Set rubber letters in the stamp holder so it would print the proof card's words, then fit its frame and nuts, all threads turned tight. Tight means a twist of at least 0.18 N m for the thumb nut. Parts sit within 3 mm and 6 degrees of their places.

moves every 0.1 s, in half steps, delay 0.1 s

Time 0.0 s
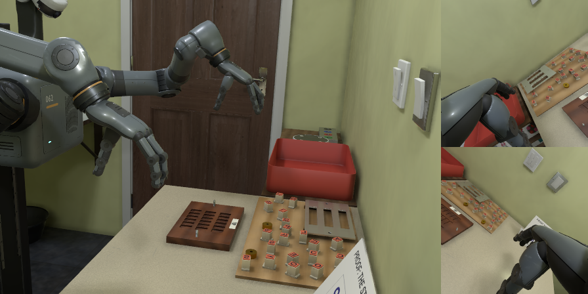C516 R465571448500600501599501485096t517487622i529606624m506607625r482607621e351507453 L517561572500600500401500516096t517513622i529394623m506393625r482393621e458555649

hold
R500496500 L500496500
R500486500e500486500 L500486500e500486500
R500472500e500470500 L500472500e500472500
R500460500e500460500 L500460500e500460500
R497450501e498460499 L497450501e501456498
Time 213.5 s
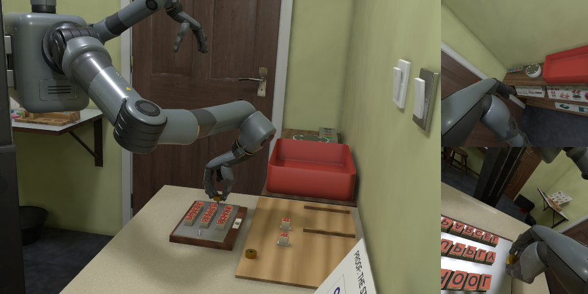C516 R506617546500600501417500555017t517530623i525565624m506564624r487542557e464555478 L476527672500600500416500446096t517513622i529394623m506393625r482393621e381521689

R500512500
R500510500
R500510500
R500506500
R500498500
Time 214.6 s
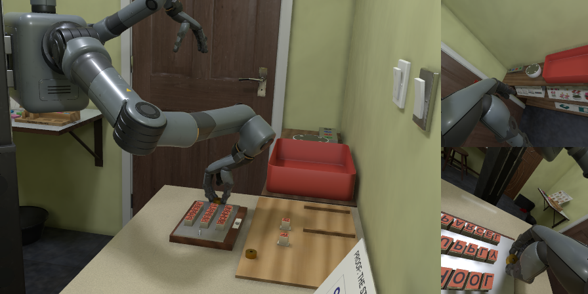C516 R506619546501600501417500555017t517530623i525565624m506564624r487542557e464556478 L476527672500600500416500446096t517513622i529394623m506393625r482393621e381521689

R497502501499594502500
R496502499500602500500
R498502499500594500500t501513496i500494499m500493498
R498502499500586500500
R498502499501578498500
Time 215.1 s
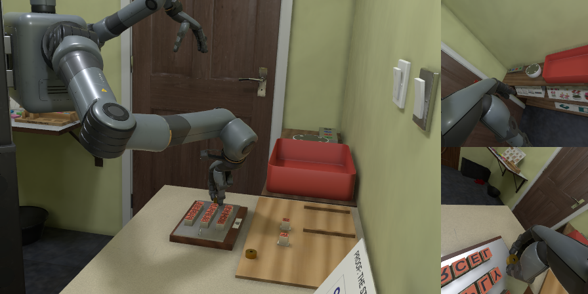C516 R506619546500600499480501598018t516530623i525565624m506564625r486543556e450555467 L476526672500600500416500446096t517513622i529394623m506393625r482393621e381521689

R498502499501572498500
R498502499501568498500t502512497e439522491
R498502499500570500500
R498502499500572500500
R497502501501576498500e423570536
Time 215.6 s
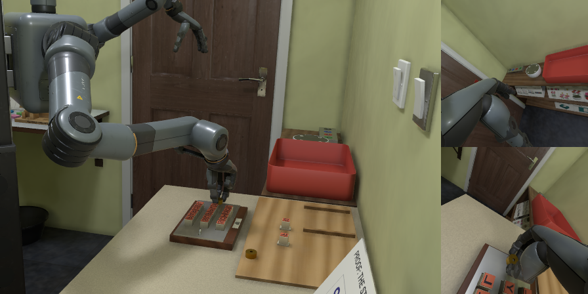C516 R506619546499600500552501586018t516530623i525565625m506564625r486543556e431561464 L476527672500600500416500446096t517513622i529394623m506393625r482393621e381521689

R497502501501580498500
R498502499500586500500
R497502501498590499500
R497502501498590499500
R497502501498584499500t501509498i500495499m500494498
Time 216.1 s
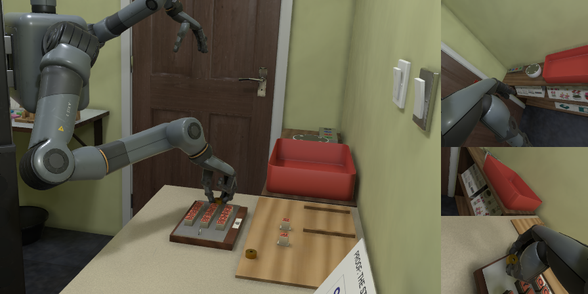C516 R506619546500600500598500522018t516530623i525565625m506564625r486543556e413582484 L476527672500600500416500446096t517513622i529394623m506393625r482393621e381521689

R497502501498554499500t500503499i500498499m500498499
R498502499500520500500t500499500i500501500m500501500
Rt500499500i500501500m500501500
R498502499499492502500t500498500i500502500m500502500
R498502499497460501500t500498500i500502500m500502500
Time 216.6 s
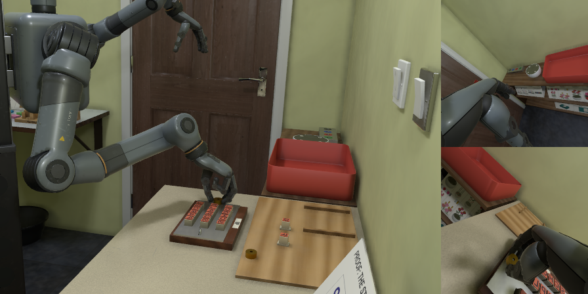C516 R505619546500600500600500500022t516529623i525567625m506567625r486543556e411586491 L476527672500600500416500446096t517513622i529394623m506393625r482393621e381521689

R501500498500426500500t500494500i501505500m500505500r500499502
R501500498500412500500t500494500i501506500m500506500r500499505
R501498498500410500500i500503500m500504500r500499506
R501498498502412501500r500499505
R503498499502418501500r500499505
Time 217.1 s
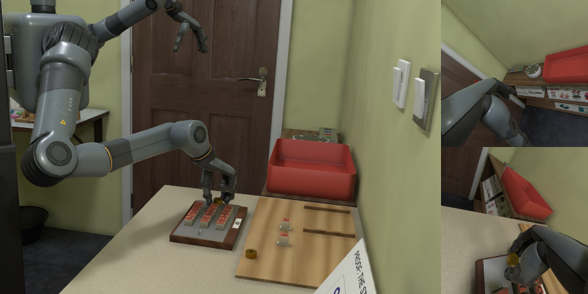C516 R505619546500600499572500570034t516522623i526572625m506572625r487542562e423570469 L476526672500600500416500446096t517513622i529394623m506393625r482393621e381521689

R502498501499422502500r500499504
R502498501499426502500t501499500r500499503
R503498499502430501500
R503498499502430501500r500500501
R502498501501428503500e560486517
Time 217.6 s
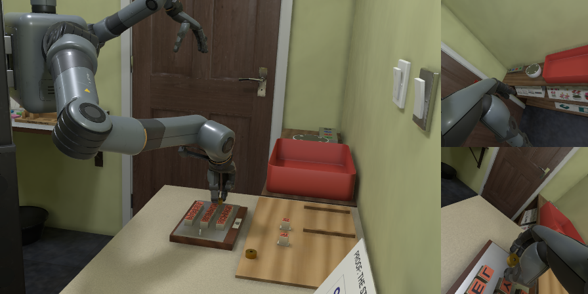C516 R506619545500600499510501599034t517522623i526572625m506572625r487540566e443553462 L476527672500600500416500446096t517513622i529394623m506393625r482393621e381521689

R502498501499426502500
R502498501499418502500
R502498501499410502500
R502498501499402502500
R503498499499404502500
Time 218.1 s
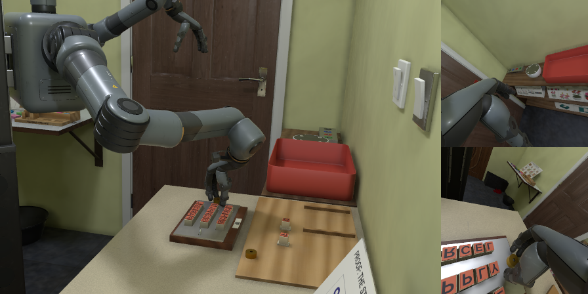C516 R506619546500600500434500576034t517521623i526572625m506572625r487541566e460553473 L476527672500600500416500446096t517513622i529394623m506393625r482393621e381521689

R502498501499440502500
R500498500500478500500
hold
hold
R500502500t500503500i500497500m500496500
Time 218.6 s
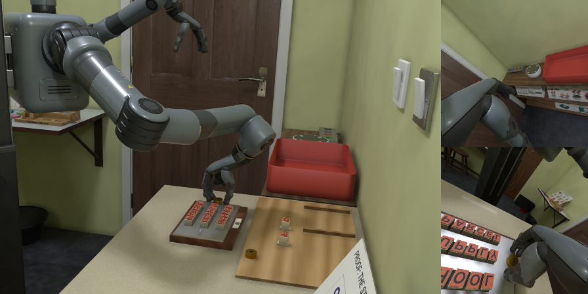C516 R506619545500600500417500555034t517521623i526572625m506572625r487541566e465554478 L476526672500600500416500446096t517513622i529394623m506393625r482393621e381521689

R497504501497502501500t500505500i500495500m500494500
R497502501497504501500i499495500m500494500
R499500502500504500500t500504500i499495500m500494499
Rt500504500i499495500m500494499
R498500499500510500500i499494500m500494500
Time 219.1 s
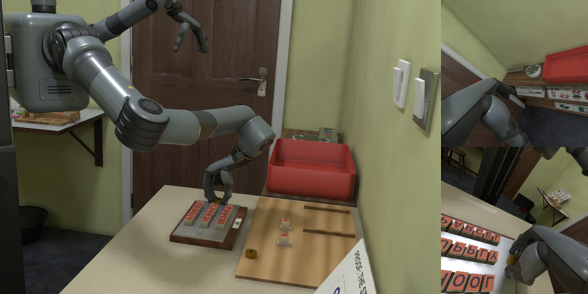C516 R506620546500600499418500557022t517527624i525565625m506565625r487541566e465554478 L476527672500600500416500446096t517513622i529394623m506393625r482393621e381521689

R498500499501548498500t500499500i499494500m500500499
R500502500501586498500t500503499i500498499m500498499
R500500500501596498500t501509498i500497498m500496498r500500498
R501500498501592498500t501514497i500496498m500494498r500500497
R502500501503582499500i500495499m500493498
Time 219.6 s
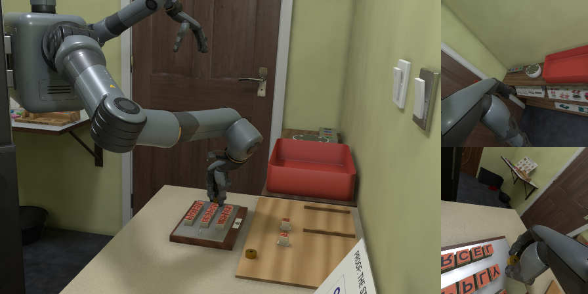C516 R505620546500600499473501596018t517529623i525563624m506564625r487541565e452552466 L476526672500600500416500446096t517513622i529394623m506393625r482393621e381521689

R501500503501574498500i499494498m500492497r500500497
R499500502501570498500r500500497
R500500500501566498500e445518487
R500500500501566498500t502512497r500500497
R500500500501568498500
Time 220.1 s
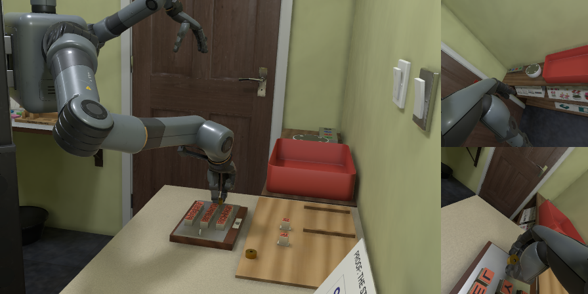C516 R505620546500600499538501592018t517529623i525563624m506564625r487541561e437555461 L476527672500600500416500446096t517513622i529394623m506393625r482393621e381521689

R500500500501574498500e427572531
R500500500500580500500r500501498
R500500500500584500500
R500500500499588497500
R500500500499590497500r500501498
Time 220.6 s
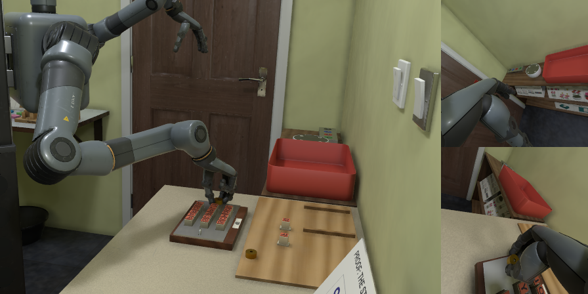C516 R506620546499600500588501548018t517529623i525563624m506564625r487542558e421572471 L476527672500600500416500446096t517513622i529394623m506393625r482393621e381521689

R500500500498584499500t501508498i500495499m500494498r500501499
R500500500498554499500t500503499i500498499m500498499
R500500500498514499500t500499500i500501500m500501500r500499501
R500498500500466500500t500499500m500501500
R498498499499428502500t500498500i500502500m500502500
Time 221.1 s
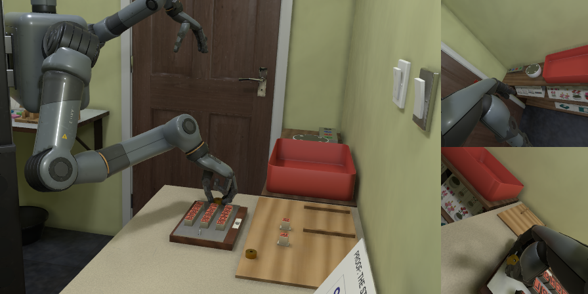C516 R506620546500600500599500511021t517528624i525564624m506565625r487542557e414583485 L476527672500600500416500446096t517513622i529394623m506393625r482393621e381521689

R499498497499410502500t500498500i500503500m500502500
R499500497500408500500t500495500i501506500m500506500r500500502
R500500500502412501500t500496500r500499505
R500498500501416503500m500503500r500499506
R501498498499422502500r500499506
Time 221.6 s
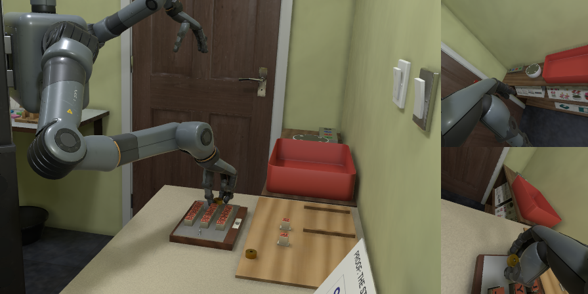C516 R505619546500600499559501580032t517523624i526571624m506571625r487540562e430562464 L476527672500600500416500446096t517513622i529394623m506393625r482393621e381521689

R501498498500426500500r500500504
R500498500502430501500
R503498499501432503500r500500501
R503498499499432502500r500500501
R501498498501428503500e552504527
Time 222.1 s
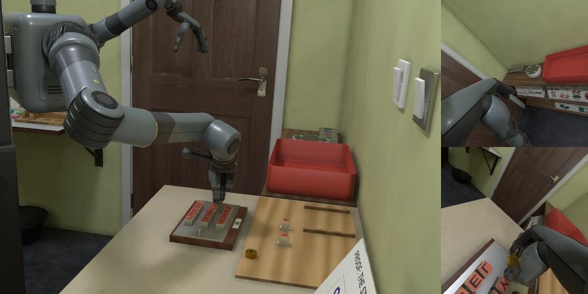C516 R505620546500600499497501600032t517523623i526571625m506571625r487540566e448548463 L476527672500600500416500446096t517513622i529394623m506393625r482393621e381521689

R501498498501418503500
R500498500499410502500
R502498501499402502500
R503498499499402502500
R503496499499438502500
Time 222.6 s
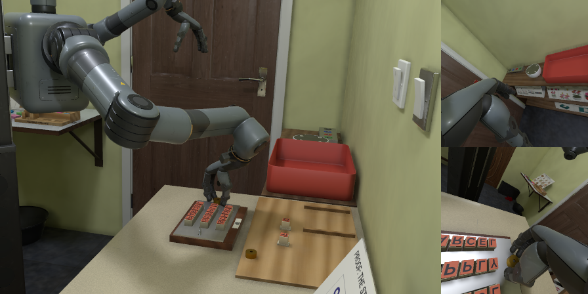C516 R506619546500600500423500563032t517523623i526571625m506571625r487540567e464552475 L476527672500600500416500446096t517513622i529394623m506393625r482393621e381521689

R500498500499478502500
hold
hold
R502500501t500503500i500498500m500496500
R502502501499502497500t500505500i500496500m500494500
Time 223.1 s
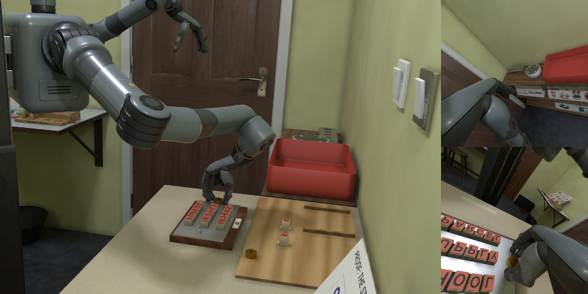C516 R506619545499600500417500555031t517523623i526571625m506570625r487540567e466552477 L476526672500600500416500446096t517513622i529394623m506393625r482393621e381521689

R500502500499504497500i500496500m500494500
Rt500504500i500496500m500494499
R501500498500502500500t500504500i500496500m500494499
R500500500500510500500t500499500i500496500m500499500
R500500500501548498500i500495500
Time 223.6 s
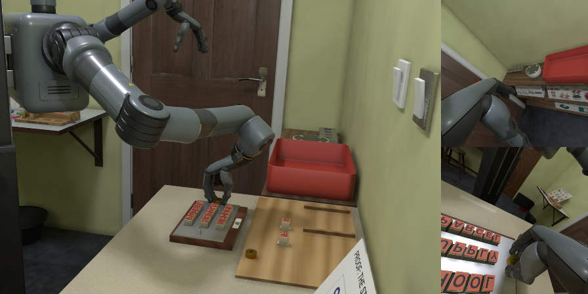C516 R506620546500600499420501559021t517527624i525565625m506564625r487540567e465552476 L476527672500600500416500446096t517513622i529394623m506393625r482393621e381521689

R500502500503584499500t500503499i500499500m500498499
R498500499503594499500t500508498i500498499m500495498r500500499
R500500500501590498500t501512497i500496498m500493497r500500497
R501500503501580498500t502513497i500494498m500492497
R499498502503570499500r500500497
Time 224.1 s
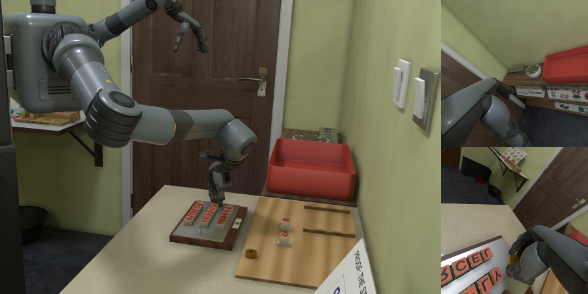C516 R506620546500600499486501599018t517529623i525564624m506564625r487540564e450548464 L476526672500600500416500446096t517513622i529394623m506393625r482393621e381521689

R499498502503564499500r500500497
R499500502501562498500r500500497
R499500502501564498500t501510498i500495499m500494498r500500497
R499500502503566499500t500508498i500496499m500495498r500500497e435552504
R499500502503570499500t501510498m500494498
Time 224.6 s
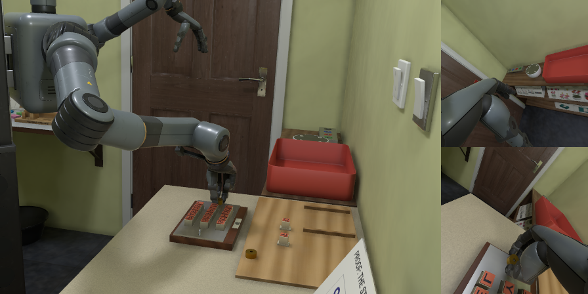C516 R505620546500600500545500589018t517529623i525563624m506563625r487540560e437553460 L476526672500600500416500446096t517513622i529394623m506393625r482393621e381521689

R500500500500576500500t501511497r500501498
R502500501500580500500t502513496i500495498m500493497r500501498
R501500503501586498500t502512497
R501500503499588497500r500501499
R499500502498584499500t501509498i500496499m500494498
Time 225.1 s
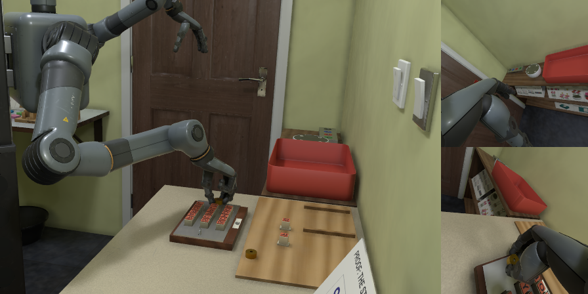C516 R506620546500600500595500532018t517529623i525564624m506563625r487542557e418577476 L476527672500600500416500446096t517513622i529394623m506393625r482393621e381521689

R499498502500554500500t500503500i500499500m500498500
R499498502500514500500t500499500i500501500m500501500r500499501
R500500500498466499500t500499500
R499500497497428501500t501499499i500502500m500502499
R499500497499412502500t500498500i500503500m500502500
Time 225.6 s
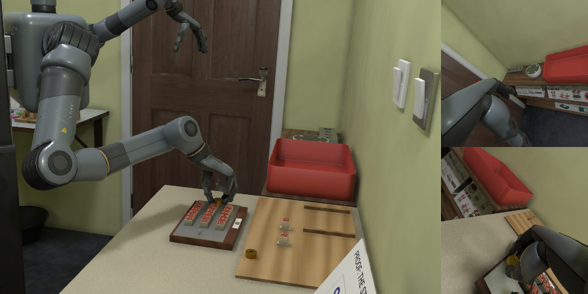C516 R506619546501600499594500535022t517527623i525565624m506565625r487541558e418577476 L476527672500600500416500446096t517513622i529394623m506393625r482393621e381521689

R500500500499410502500t500495500i501505500m500507500r500500501
R500498500500414500500i500505500m500505500r500499505
R499498497500420500500t500497500r500499506
R499498497499426502500r500499506
R501500498499432502500r500500504
